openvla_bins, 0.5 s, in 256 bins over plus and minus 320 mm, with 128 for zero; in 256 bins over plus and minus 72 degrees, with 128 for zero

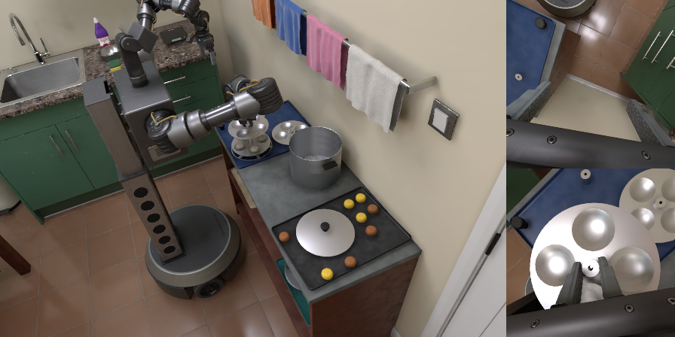R -25 -207 1699, 18 35 92, 98 3 -20, 24. L -228 -563 1882, 12 71 69, -53 -54 65, 110. Base. Camera 1184, -12 -71 -69

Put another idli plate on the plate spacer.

128 129 129 128 128 128 0 128 128 128 128 128 128 255 128 128 128
